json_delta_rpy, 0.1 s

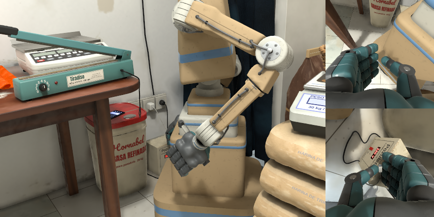R 253 -394 212, 51 0 -86, 86 0 51, 8, tips 0 -17 180, 43 17 183, 14 17 183, -14 17 183, -43 17 183. L 79 308 443, 44 -54 -72, -66 -74 14, 7, tips 0 18 180, 43 -15 183, 14 -15 183, -14 -15 183, -43 -15 183. Camera -139 1586 1120, 21 -92 -33, -98 -20 -5

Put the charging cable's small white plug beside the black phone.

{"right": {"position": {"x": -0.1, "y": 0.0, "z": 1.5}, "grip": 0.00, "middle": {"middle_x": 0.0, "middle_y": -0.5, "middle_z": -0.9}}}
